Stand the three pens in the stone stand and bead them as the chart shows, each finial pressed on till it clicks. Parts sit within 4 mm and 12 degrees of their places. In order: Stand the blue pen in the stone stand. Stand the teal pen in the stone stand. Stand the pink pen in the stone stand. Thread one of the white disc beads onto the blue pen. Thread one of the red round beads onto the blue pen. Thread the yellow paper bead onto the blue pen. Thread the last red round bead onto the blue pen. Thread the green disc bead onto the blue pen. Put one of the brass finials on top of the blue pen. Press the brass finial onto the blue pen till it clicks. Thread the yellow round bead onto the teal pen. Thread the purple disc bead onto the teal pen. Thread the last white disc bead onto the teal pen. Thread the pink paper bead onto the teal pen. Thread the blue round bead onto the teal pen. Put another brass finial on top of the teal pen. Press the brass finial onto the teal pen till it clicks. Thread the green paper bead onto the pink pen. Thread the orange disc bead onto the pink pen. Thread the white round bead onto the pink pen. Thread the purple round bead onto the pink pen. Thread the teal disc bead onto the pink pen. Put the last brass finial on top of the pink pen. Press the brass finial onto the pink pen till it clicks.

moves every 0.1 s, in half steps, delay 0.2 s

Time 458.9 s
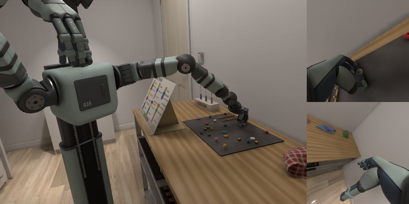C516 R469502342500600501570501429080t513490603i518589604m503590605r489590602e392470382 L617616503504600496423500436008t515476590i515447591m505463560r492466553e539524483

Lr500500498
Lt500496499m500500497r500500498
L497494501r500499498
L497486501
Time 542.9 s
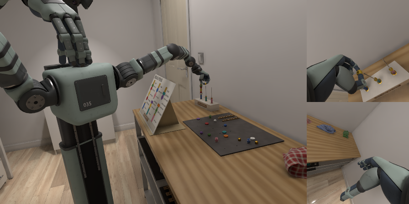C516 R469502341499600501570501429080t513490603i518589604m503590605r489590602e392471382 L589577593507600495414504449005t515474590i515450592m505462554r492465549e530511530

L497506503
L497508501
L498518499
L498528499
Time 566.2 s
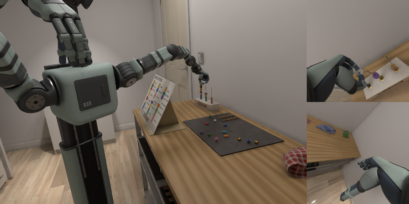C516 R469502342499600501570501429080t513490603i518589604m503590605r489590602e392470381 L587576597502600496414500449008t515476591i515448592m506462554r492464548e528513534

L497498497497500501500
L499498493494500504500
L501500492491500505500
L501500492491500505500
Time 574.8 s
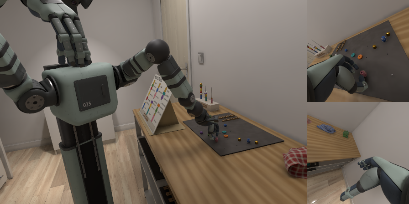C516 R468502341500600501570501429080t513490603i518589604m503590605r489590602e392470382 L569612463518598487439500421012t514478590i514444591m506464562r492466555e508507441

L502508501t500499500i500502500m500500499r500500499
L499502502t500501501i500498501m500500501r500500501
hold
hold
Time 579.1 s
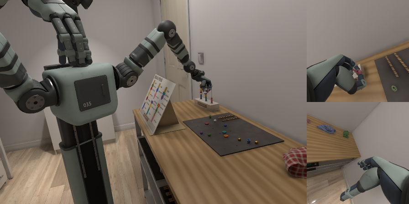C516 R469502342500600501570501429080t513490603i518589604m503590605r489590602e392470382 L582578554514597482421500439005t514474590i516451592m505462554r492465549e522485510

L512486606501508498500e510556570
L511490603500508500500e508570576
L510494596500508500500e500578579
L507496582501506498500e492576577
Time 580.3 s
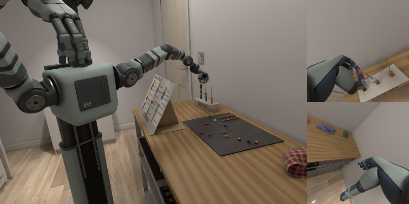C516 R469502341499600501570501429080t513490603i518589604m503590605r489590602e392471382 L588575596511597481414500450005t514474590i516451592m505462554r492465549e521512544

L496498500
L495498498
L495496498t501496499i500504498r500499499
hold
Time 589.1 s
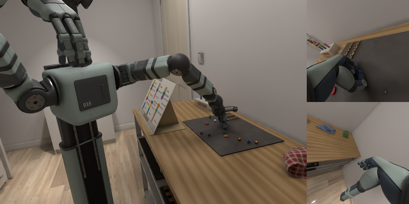C516 R468502342500600501570501429080t513490603i518589604m503590605r489590602e392470382 L593615503517598494465500406005t514474591i515449592m505464562r492466556e529521458

Lm500500497
Lt501495499i501504499
Lt501496499m500500497r500500498
Lr500500498
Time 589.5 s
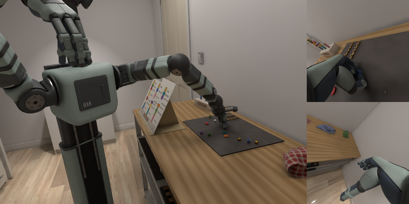C516 R468502342500600501570501429080t513490603i518589604m503590605r489590602e392470382 L593615503517598494465500406005t514474590i515450591m505464560r492466553e529521458

Lm500500497r500500498
L497490501r500500498
L497480501
L498466504m500499498r500499498
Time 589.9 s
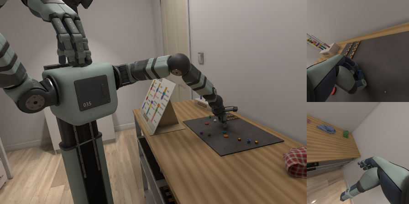C516 R468502342500600501570501429080t513490603i518589604m503590605r489590602e392470382 L593615503517598494465500406004t515474590i516451592m506464557r492466551e529521458

L498452510
L496440533500506500500
L496436559500514500500
L495440581500518500500e507464534
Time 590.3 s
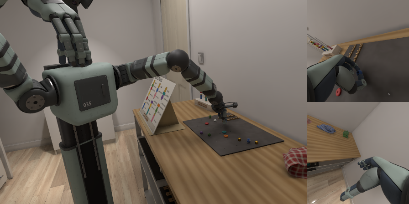C516 R468502342500600501570501429080t513490603i518589604m503590605r489590602e392470382 L593609504517598494465500406005t515474590i516451592m506463555r492465549e528516458

L494446592500520500500
L493450595500520500500
L493450595501520498500
L492448597501522498500
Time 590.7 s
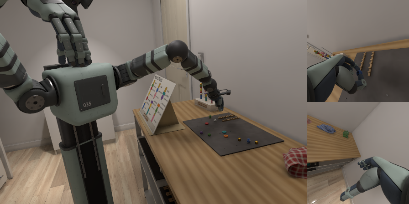C516 R468502342500600501570501429080t513490603i518589604m503590605r489590602e392470382 L592595522515598492452500412005t515474590i516451592m506463554r492465548e530506469

L493448595500522500500
L493448595500520500500
L493450595501520498500
L492452597501520498500
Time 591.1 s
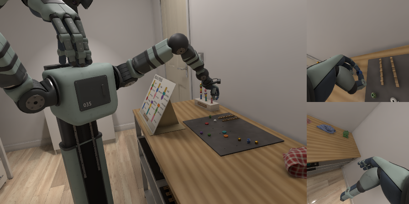C516 R468502342500600501570501429080t513490603i518589604m503590605r489590602e392470382 L591585543514598489439500421005t515474590i516451592m506463554r492465548e532499485

L493458600500522500500
L492466602500522500500
L491474603500520500500
L491482605501520498500
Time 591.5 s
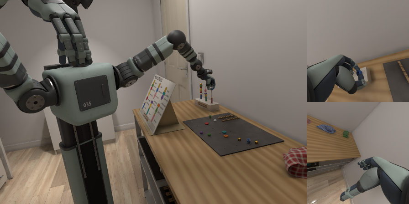C516 R469502342500600501570501429080t513490603i518589604m503590605r489590602e392470382 L590577561512598488429500430005t515474590i516451592m506463554r492465548e532497501

L490490603501520498500
L490494596500518500500
L490498581500516500500
L493508551500510500500
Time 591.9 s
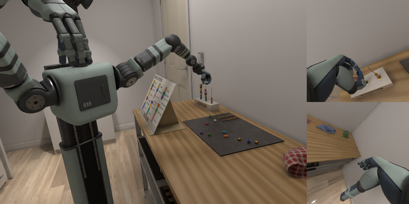C516 R469502342500600501570501429080t513490603i518589604m503590605r489590602e392470382 L588573584510598486419500442005t515474590i516451592m506463554r492465548e528502525

L496516524501506498500
L499510508
L499502502
hold
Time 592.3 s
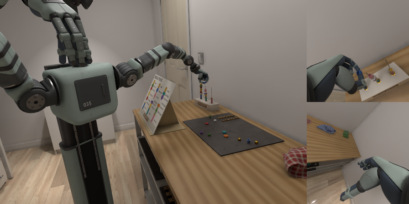C516 R468502342500600500570501429080t513490603i518589604m503590605r489590602e392471382 L587576596508598485414500449005t515474590i516451592m506463554r492465548e523510540

hold
hold
hold
hold
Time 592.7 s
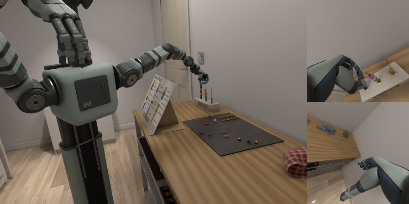C516 R469502342500600501570501429080t513490603i518589604m503590605r489590602e392471382 L588576596509598485414500449005t515474590i516451592m506463554r492465548e523511541

L496496498
hold
hold
L496498500
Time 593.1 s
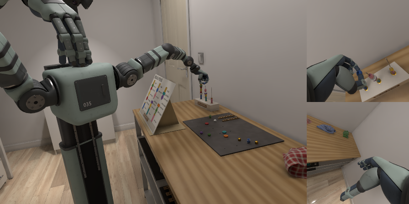C516 R469502342500600501570501429080t513490603i518589604m503590605r489590602e392471382 L588576596509598485414500449005t515474590i516451592m506463554r492465548e523511541

hold
L498498495
L503500484
L504504482
L501508487
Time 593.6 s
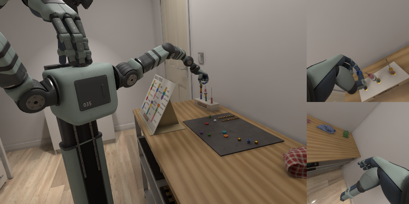C516 R468502342500600500570501429080t513490603i518589604m503590605r489590602e392471382 L588576595509598485414500449005t515474590i516451592m506463554r492465548e524510539

L500508496
L497506501
L497508503
L497512501
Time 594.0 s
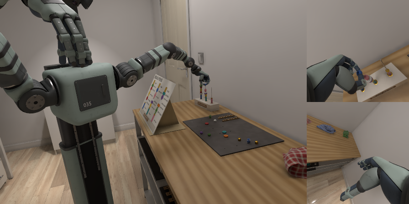C516 R469502342499600501570501429080t513490603i518589604m503590605r489590602e392471382 L589578593509598485414500449005t515474590i516451592m506463554r492465548e524510538

L498518499
L498522499
L497518501
hold
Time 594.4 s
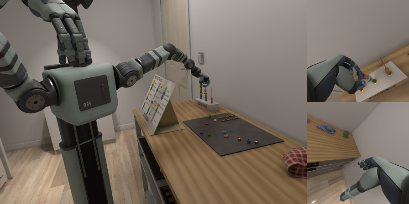C516 R469502342500600501570501429080t513490603i518589604m503590605r489590602e392471382 L589582593509598485414500449005t515474590i516451592m506463554r492465548e525512539

hold
hold
L496498498
hold
hold
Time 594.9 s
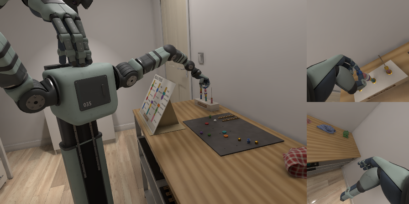C516 R469502342500600501570501429080t513490603i518589604m503590605r489590602e392471382 L589584594509598485414500449005t515474590i516451592m506463554r492465548e525513539

Lt501498500i500502499
Lt500501500i500501500
Li500499500
hold
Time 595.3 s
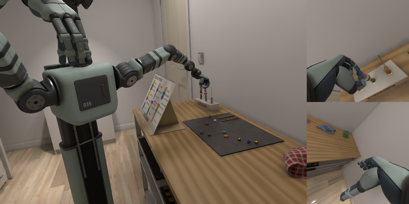C516 R469502342500600501570501429080t513490603i518589604m503590605r489590602e392471382 L589584593509598485414500449005t515474590i516451592m506463554r492465548e525513539

Lt500501500i500499500
Li500499500
Lt500505500i500495499
hold
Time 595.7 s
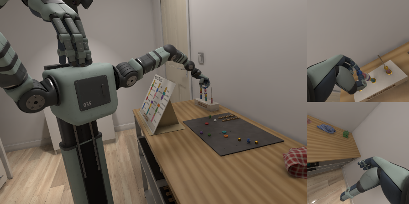C516 R469502342500600501570501429080t513490603i518589604m503590605r489590602e392471382 L589584593509598485414500449007t515475591i515449592m506463554r492465548e525513539

Lt499502500i499496500m500501503r500501503
Lt500499500m500500505r500501505
Lt500498500i499499500m500500505
Lm500500504r500500504
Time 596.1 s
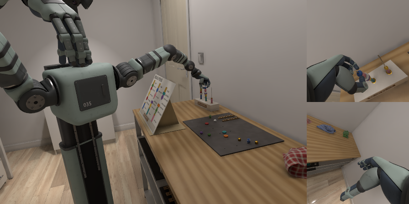C516 R469502342500600501570501429080t513490603i518589604m503590605r489590602e392471382 L589584593509598485414500449013t514480591i515444592m506463556r492466550e525513539

L498484499m500500503
L498462499
L497450481
L498456451e519460443
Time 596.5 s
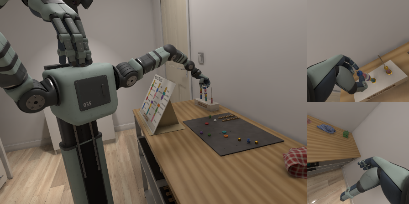C516 R469502342499600501570501429080t513490603i518589604m503590605r489590602e392471382 L589583594509598485414500449012t514478591i514444592m506463561r492466555e525512539

L503472420502500501500m500500501
L503488399
L505500391501500503500
L502508392
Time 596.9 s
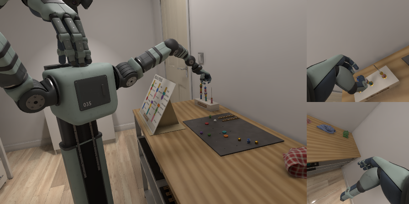C516 R468502342500600500570501429080t513490603i518589604m503590605r489590602e392471382 L589574581509599486414501449012t514478591i514444592m506463562r492466555e530502522

L501514393501500503500
L501520393
L501524393502502501500
L500526395504502502500
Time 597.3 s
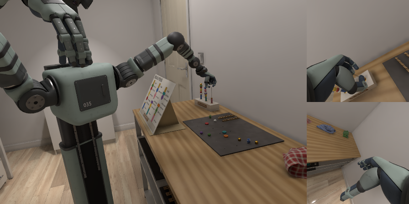C516 R469502342499600501570501429080t513490603i518589604m503590605r489590602e392470382 L590576561508599487414500449012t514478591i514444592m506463563r492466555e532498506

L502526396
L503526394501500503500e491514411
L502528396
L500528395502500501500
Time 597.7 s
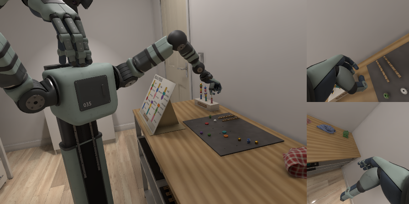C516 R469502342499600501570501429080t513490603i518589604m503590605r489590602e392470382 L591582538507599489413500450012t514478591i514444592m506463563r492466555e531498486

L500528395502500501500
L502528396
L502528396501500503500
L502526396e470528430
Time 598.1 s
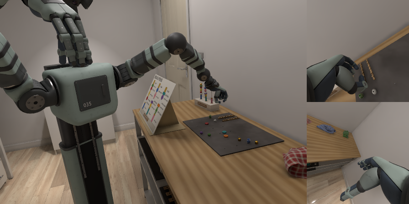C516 R469502342499600500570501429080t513490603i518589604m503590605r489590602e392470382 L592588515506599490413500450012t514478591i514444592m506463563r492466555e528501468

L500528395502502501500e468532433
L501528393504502502500
L502528396
L502528396502500501500
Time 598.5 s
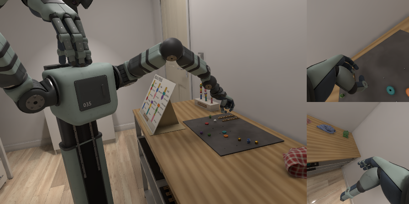C516 R468502342500600501570501429080t513490603i518589604m503590605r489590602e392470382 L593594493505600492413500450012t514478591i514444592m506463563r492466555e521506454

L502532407502500501500
L501538419
L501540444501500503500
L500534471
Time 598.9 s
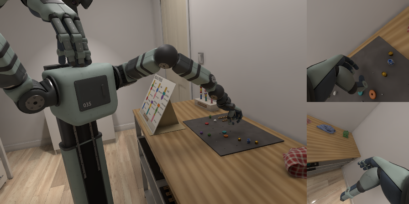C516 R468502341500600501570501429080t513490603i518589604m503590605r489590602e392470382 L595600471504600494413500450012t514478591i514444592m506463563r492466555e515512445

L499524493
hold
L499500502
hold
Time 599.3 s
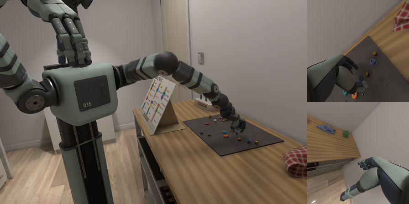C516 R468502341500600501570501429080t513490603i518589604m503590605r489590602e392470382 L595608462503600494413499450012t514478591i514444592m506463563r492466555e515518443

hold
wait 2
L499500502
hold
L499498502
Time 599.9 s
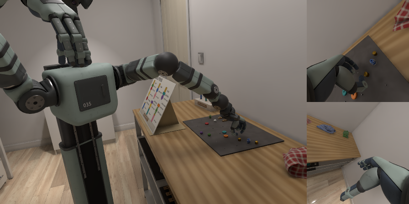C516 R468502341500600501570501429080t513490603i518589604m503590605r489590602e392470382 L595608463503600494413500450012t514478591i514444592m506463563r492466555e515518443

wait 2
L501510498t500499500i500501500
L502520496t500496499i501504499m500500498r500500499
L500524496t500499500i500501500m499500500r500500501
L499522497r500500501
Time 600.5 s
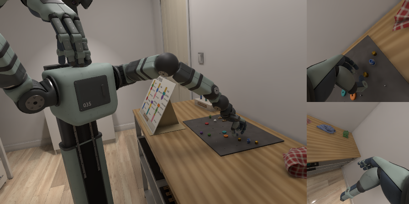C516 R468502341500600501570501429080t513490603i518589604m503590605r489590602e392470382 L595610462503600494413500450010t515477590i515445591m506463562r492466555e516520443

L500520500m500500501
L499516502
hold
L497502501
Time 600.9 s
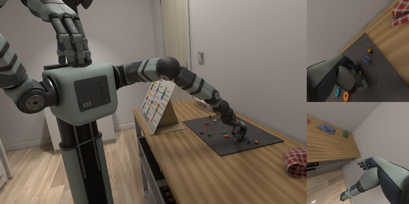C516 R468502341500600501570501429080t513490603i518589604m503590605r489590602e392470382 L596615462503600494413500450010t514476591i514445592m505463562r492466556e517522443

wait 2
Lt500498500i500502500
Lt500495500i500505500
Li501505500
Li501505500
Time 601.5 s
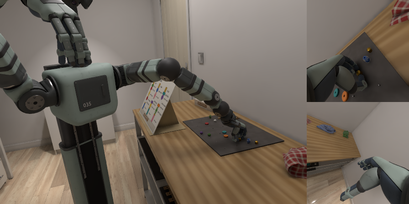C516 R468502341500600501570501429080t513490603i518589604m503590605r489590602e392470382 L596615462503600494413500450009t514476591i515446592m505463562r492466556e517523443

Li501505500
Lt500501499i500502499r500500499
Lt500499498i500503498m500500497r500500497
hold
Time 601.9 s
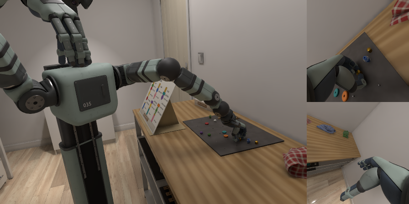C516 R468502341500600501570501429080t513490603i518589604m503590605r489590602e392470382 L596615462503600494413500450003t514473591i515450592m505463562r492466556e517523443

Lt501495498i501504498
Lm500500497r500500498
Lt501496499r500500498
Lm500500497r500500498
